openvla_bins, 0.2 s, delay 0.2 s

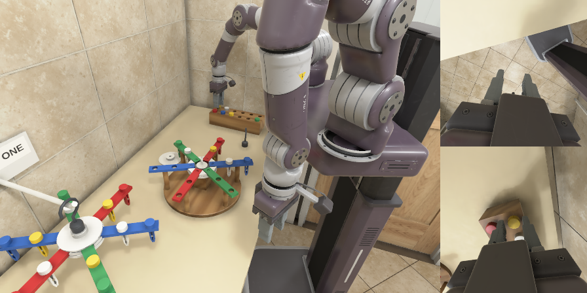R -7 -223 1348, 0 83 56, 51 -48 71, 34. L 115 185 580, 0 82 57, 72 -39 57, 38. Base. Camera 1465, 1 -83 -56

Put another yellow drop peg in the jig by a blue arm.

128 128 128 128 128 128 92 128 128 128 128 128 128 103 128 128 128
